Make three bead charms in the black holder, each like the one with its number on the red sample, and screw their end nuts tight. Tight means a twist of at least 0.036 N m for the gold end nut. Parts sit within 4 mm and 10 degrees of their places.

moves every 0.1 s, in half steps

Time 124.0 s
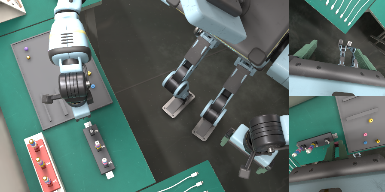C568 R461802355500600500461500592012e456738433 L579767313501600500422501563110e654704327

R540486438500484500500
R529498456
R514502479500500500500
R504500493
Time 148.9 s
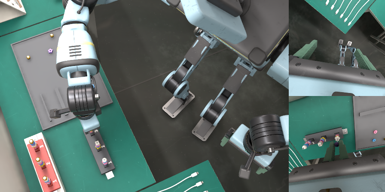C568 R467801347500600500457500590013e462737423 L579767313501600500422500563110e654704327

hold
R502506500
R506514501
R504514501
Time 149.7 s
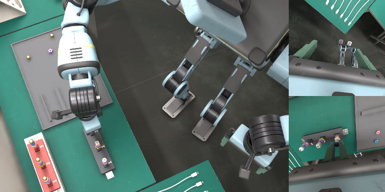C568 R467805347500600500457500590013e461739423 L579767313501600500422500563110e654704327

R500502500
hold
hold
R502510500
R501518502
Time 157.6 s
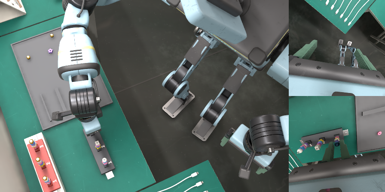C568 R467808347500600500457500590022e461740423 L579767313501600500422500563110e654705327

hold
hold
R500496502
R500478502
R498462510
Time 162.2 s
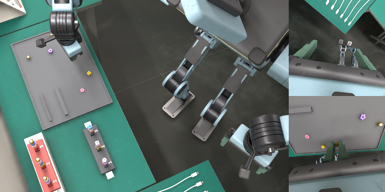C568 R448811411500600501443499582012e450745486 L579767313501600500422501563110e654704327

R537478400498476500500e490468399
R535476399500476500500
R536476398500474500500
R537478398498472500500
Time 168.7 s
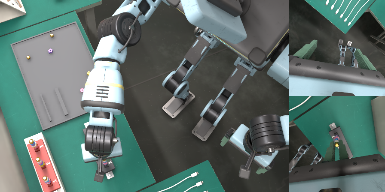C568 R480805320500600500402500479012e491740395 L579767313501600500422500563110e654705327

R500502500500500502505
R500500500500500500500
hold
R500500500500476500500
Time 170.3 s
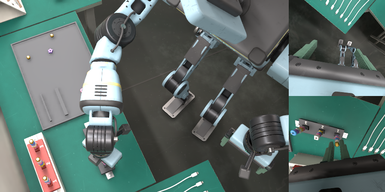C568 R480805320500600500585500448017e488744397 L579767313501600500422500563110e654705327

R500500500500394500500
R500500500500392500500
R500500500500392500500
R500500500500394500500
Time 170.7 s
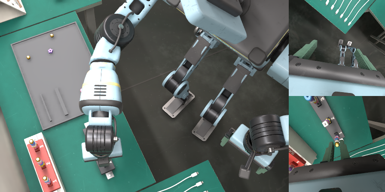C568 R480805320500600500599500517017e487745397 L579767313501600500422500563110e654705327

R500500500500394500500
R500500500500394500500
R500500500500394502500e498498501
R500500500500392500500
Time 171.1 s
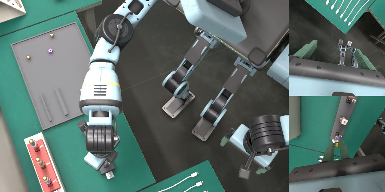C568 R480805320500600500547500588017e486746397 L579767313501600500422500563110e654705327

R500500500500392500500
R500500500500394500500
R500500500500394500500
R500500500500394500500
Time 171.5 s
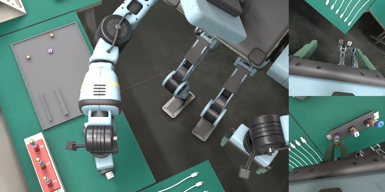C568 R480805320500600500468500595017e486747397 L579767313501600500422500563110e654705327

R500500500500392502500
R500500500500398502500
R500500500502410500500
R500500500502436500500
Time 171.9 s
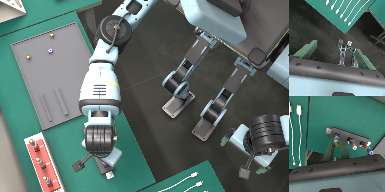C568 R480805320500600500413500550017e486748397 L579767313501600500422500563110e654705327

R502502500500470500500
hold
R500500500
R500500498500502500493
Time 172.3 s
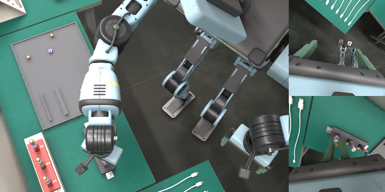C568 R480805320500600500410500543016e486748397 L579767313501600500422500563110e654705327

hold
R500500500500500500495
hold
hold
hold
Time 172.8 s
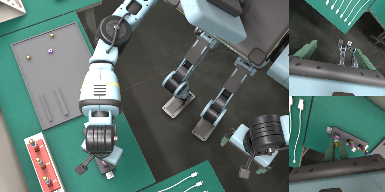C568 R480805320500600500410500543012e486748397 L579767313501600500422500563110e654705327

R500500500500526500500
R500500500500570500500e501492502
R500500500500598500500
R500500500500606500500
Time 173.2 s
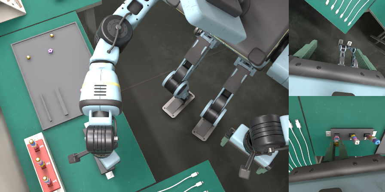C568 R480805320500600500446500584012e486747397 L579767313501600500422500563110e654705327

R500500500500608500500
R500500500498608500500
R500500500498608500500
R500500500500610498500
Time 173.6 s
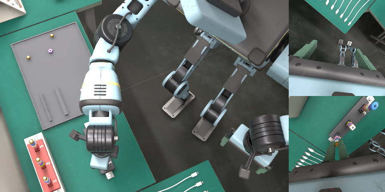C568 R480805320500600500526500597012e486747397 L579767313501600500422500563110e654705327

R500500500500610498500
R500500500500608500500e504486501
R500500500500608500500
R500500500500608500500
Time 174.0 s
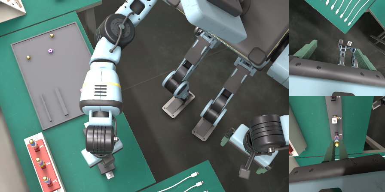C568 R480805320500600500589500546012e487745397 L579767313501600500422500563110e654705327

R500500500500608500500
R500500500500608500500
R500500500500610500500
R500500500500610500500
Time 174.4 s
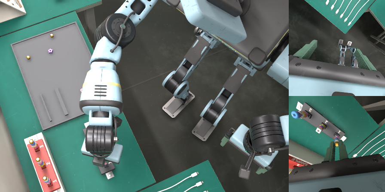C568 R480805320500600500597500475012e487744397 L579767313501600500422500563110e654705327

R500500500500608500500
R500500500500608500500
R500500500500608500500
R500500500500608500500
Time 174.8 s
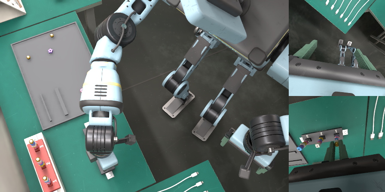C568 R480805320500600500538500408012e488743397 L579767313501600500422500563110e654705327

R500500500500608500500
R500500500500608500500
R500500500500610500500e509488498
R500500500500610500500
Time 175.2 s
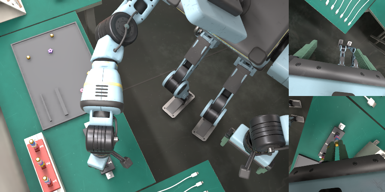C568 R480805320500600500457500410012e489742396 L579767313501600500422500563110e654704327

R498500500500608500500
R498500500500608498500
R500500500500602500500
R500500500500592500500
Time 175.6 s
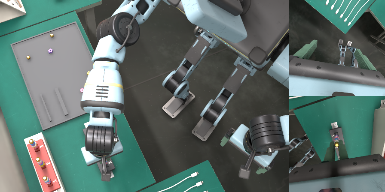C568 R480805320500600500406500467012e490740396 L579767313501600500422500563110e654704327

R500500500498566500500
R500500500500530500500
hold
R500500500500500500500
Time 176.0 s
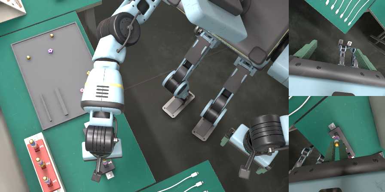C568 R480805320500600500401500488012e490740396 L579767313501600500422500563110e654704327

hold
hold
R500500500500500500510
R500500500500500500505
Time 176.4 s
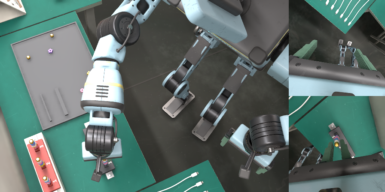C568 R480805320500600500401500488022e490740396 L579767313501600500422500563110e654704327

hold
hold
R500500500500474500500
R500500500500430500500
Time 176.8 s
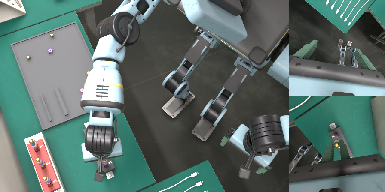C568 R480805320500600500404500473017e490740396 L579767313501600500422500563110e654704327

R500500500500402500500
R500500500500392502500
R500500500500392502500
R500500500500392500500
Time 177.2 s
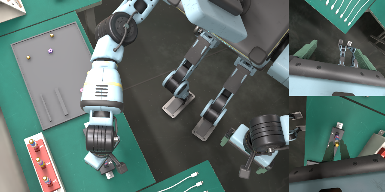C568 R480805320500600500454500411017e489741396 L579767313501600500422500563110e654704327

R500500500500392500500
R500500500500390500500
R500500500500390502500
R500500500500392502500
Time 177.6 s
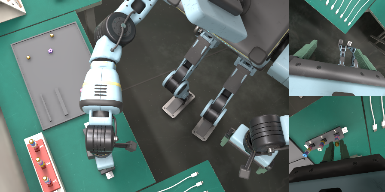C568 R480805320500600500535500406017e487743397 L579767313501600500422500563110e654704327

R500500500500392500500e502502499 Le500500502
R498500500500392500500
R500500500500390502500
R500500500500390502500
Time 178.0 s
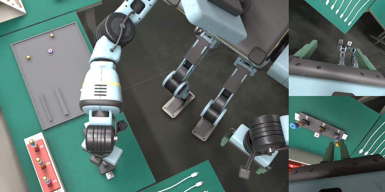C568 R480805320500600500588500453017e487744397 L579767313501600500422500563110e654704327

R500500500502392500500
R500500500502392500500
R500500498500390500500
R500500500500390500500
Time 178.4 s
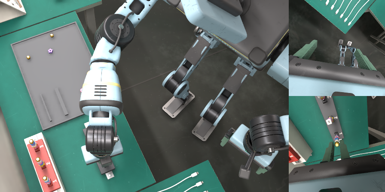C568 R480805320500600500590500544017e487745397 L579767313501600500422500563110e654704327

R500502502500392500500
R500502500500392500500
R500500500500390500500
R500500500500390500500
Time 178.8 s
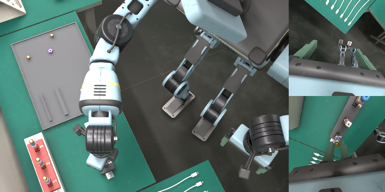C568 R480805320500600500528500596017e486747397 L579767313501600500422500563110e654704327

R500500500500392500500
R500500500500392500500
R500500500500392502500
R500500500500390502500e500494498
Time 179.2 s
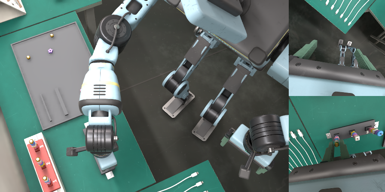C568 R480805320500600500448500586017e486748397 L579767313501600500422500563110e654704327

R500500500500396500500
R500500500500408500500
R500500500500436500500
R500500500502470500500
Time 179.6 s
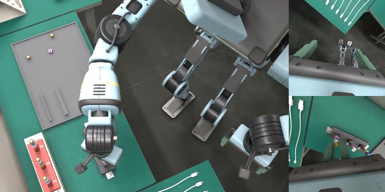C568 R480805320500600500410500543017e486747397 L579767313501600500422500563110e654704327

hold
R502500500500500500500
R500500500500502500493
hold
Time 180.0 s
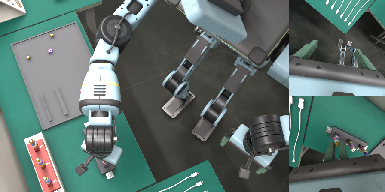C568 R480805320500600500409500542012e486748397 L579767313501600500422500563110e654704327

R502500500500500500495
hold
hold
hold
R500500500500524500500
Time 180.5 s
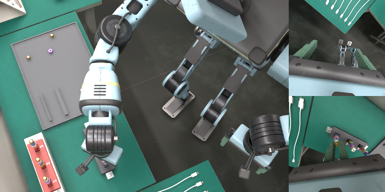C568 R480805320500600500409500542012e486747397 L579767313501600500422500563110e654704327

R500500500500568500500
R500500500500598500500
R500500500500608500500
R500500500498610500500
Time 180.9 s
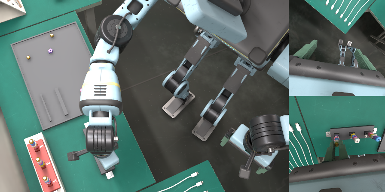C568 R480805320500600500453500588012e486747397 L579767313501600500422500563110e654704327

R500500500498608500500
R498500500500608500500
R499500498500608500500
R500500498500608500500
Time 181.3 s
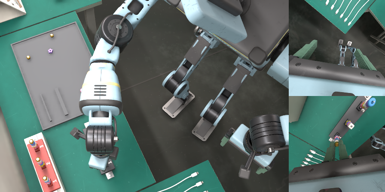C568 R480805320500600500524500597012e487747397 L579767313501600500422500563110e654704327

R500500500498610500500
R500500500498610500500e498490501
R498500500500608500500
R500500500500608500500
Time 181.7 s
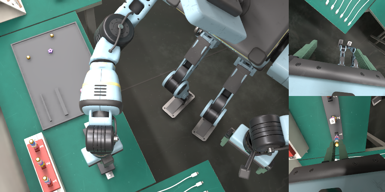C568 R480805320500600500592500539012e487746397 L579767313501600500422500563110e654705327

R500500500500608500500
R498500500500608500500
R500500500500610500500
R500500500500610500500e502488500
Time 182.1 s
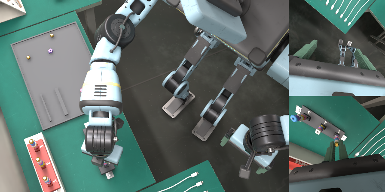C568 R480805320500600500591500458012e487745396 L579767313501600500422500563110e654704327

R500500500500608500500
R500500500500608500500
R500500500500608500500
R500500500500608500500
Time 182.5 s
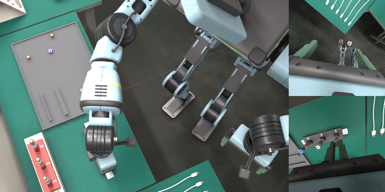C568 R480805320500600500530500405012e488743396 L579767313501600500422500563110e654704327

R500500500500608500500
R500500500500608500500
R500500500500610500500
R500500500500610500500
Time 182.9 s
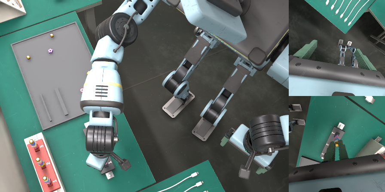C568 R480805320500600500459500409012e489742396 L579767313501600500422500563110e654704327

R500500500498608500500e504486499
R500500500498602500500
R500500500500592500500
R500500500500566500500
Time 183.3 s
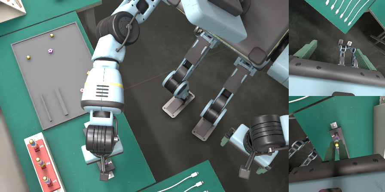C568 R480805320500600500406500465012e490740396 L579767313501600500422500563110e654704327

R498500500500530500500
hold
R500500500
hold
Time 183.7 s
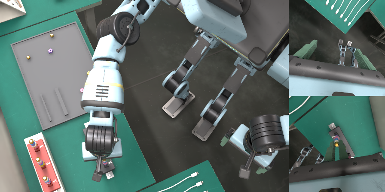C568 R480805320500600500401500486012e490740396 L579767313501600500422500563110e654704327

R500500500500500500510
R500500500500500500506
hold
hold
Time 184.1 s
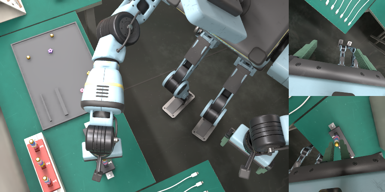C568 R480805320500600500401500486018e490740396 L579767313501600500422500563110e654704327

R500500500500474500500
R500500500500430500500
R500500500500402500500
R500500500500392500500
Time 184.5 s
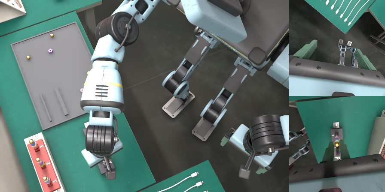C568 R480805320500600500423500436018e489741396 L579767313501600500422500563110e654704327

R500500500500392500500
R500500500500392502500
R500500500500392502500
R500502500500392500500
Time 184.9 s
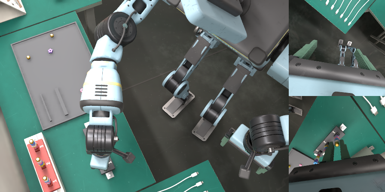C568 R480805320500600500495500400018e488742397 L579767313501600500422500563110e654704327

R500502500502390500500
R498500500500390502500
R500500498500392500500
R500500500500392500500
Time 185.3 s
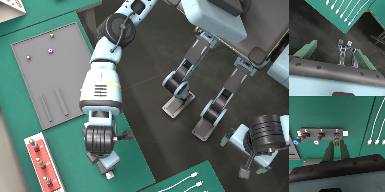C568 R480805320500600500563500422018e488744396 L579767313501600500422500563110e654704327

R502500500500392500500e498496500
R500500500500392500500
R500500500500390502500
R500500500500390502500
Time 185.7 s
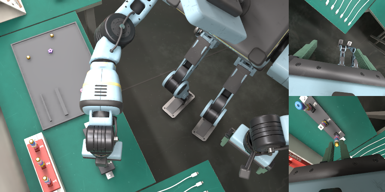C568 R480805320500600500600500494018e487744397 L579767313501600500422500563110e654704327

R500500500500392500500
R500500500500392500500
R498500500500392500500
R500500500500392500500
